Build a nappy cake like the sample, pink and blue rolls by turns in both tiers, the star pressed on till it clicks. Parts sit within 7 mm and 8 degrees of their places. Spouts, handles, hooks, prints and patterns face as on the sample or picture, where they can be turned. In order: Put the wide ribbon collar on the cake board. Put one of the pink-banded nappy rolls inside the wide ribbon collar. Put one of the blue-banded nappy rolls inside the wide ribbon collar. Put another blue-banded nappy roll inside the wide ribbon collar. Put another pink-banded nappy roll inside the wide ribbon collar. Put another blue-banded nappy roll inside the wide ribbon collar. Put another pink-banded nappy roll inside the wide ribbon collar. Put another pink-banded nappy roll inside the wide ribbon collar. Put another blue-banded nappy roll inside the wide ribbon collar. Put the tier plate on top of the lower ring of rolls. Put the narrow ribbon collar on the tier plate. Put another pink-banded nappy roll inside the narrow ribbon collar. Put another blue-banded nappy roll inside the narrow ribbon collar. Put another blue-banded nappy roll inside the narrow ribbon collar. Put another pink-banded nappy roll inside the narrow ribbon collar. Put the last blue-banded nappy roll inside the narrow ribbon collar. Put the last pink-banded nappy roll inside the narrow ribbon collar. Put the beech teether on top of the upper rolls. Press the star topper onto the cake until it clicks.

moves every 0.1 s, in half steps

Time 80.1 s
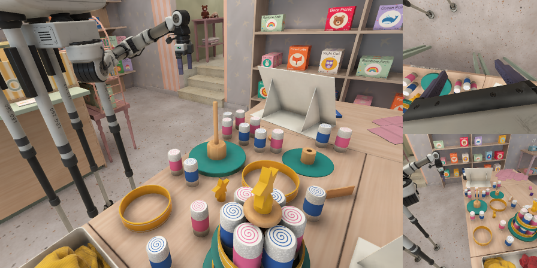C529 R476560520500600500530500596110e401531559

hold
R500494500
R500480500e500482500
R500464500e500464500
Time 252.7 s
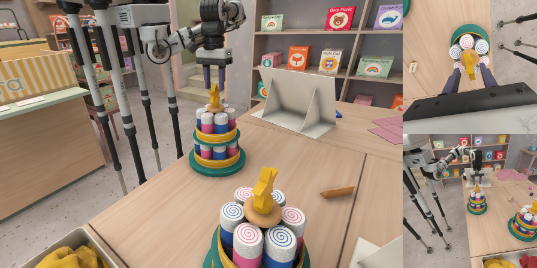C529 R508556427499600500420500561045e535502513

R500418500
R500422500
R500438500
R500458500
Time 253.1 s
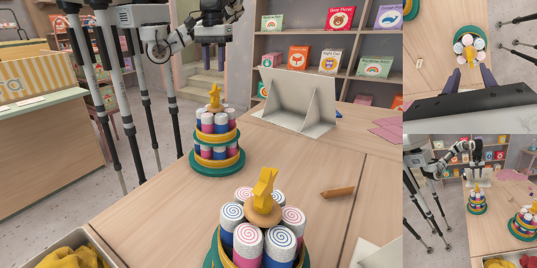C529 R508540427499600500420500561045e532495513

R500476500
hold
R500498500
hold
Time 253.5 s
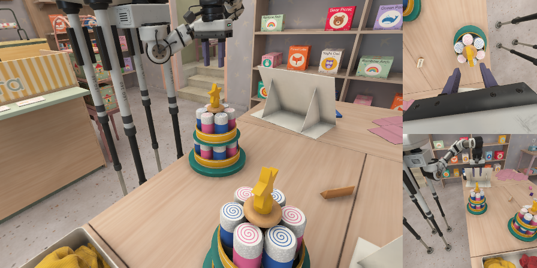C529 R508537427499600500420500561045e532494512

hold
hold
hold
hold
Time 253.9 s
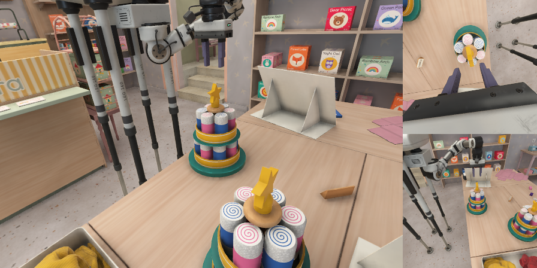C529 R508537427499600500420500561045e532494512

hold
hold
hold
hold
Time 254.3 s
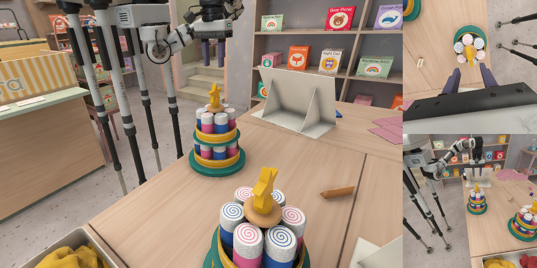C529 R508537427499600500420500561045e532494512

done
